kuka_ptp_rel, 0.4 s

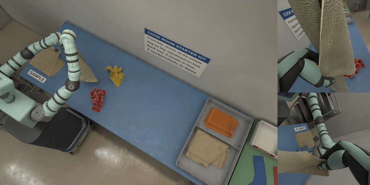R joints 111 51 -40 54 164 -139 -5, 504 -178 593, 30 -1 -96, -16 99 -6, 0, tips 10 34 105, 18 39 105, 4 44 106. L joints 93 12 -39 54 118 -100 44, 501 -134 366, -43 -17 -89, -57 81 12, 38, tips 12 -14 105, 18 -65 106, 3 -65 105. Torso joints 300. Base. Camera 115 -969 1707, 28 19 -94, 51 -86 -2

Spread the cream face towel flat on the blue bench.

L: PTP_REL {A1 0.10, A2 -0.26, A3 -0.01, A4 -0.39, A5 -0.15, A6 0.14, A7 -0.21}
L: GRIP(25.6)
L: SET_thumb({thumb_x 0.0, thumb_y -7.1, thumb_z 0.0})
L: SET_index({index_x 0.0, index_y 8.3, index_z 0.0})
L: SET_middle({middle_x 0.0, middle_y 6.7, middle_z -0.3})
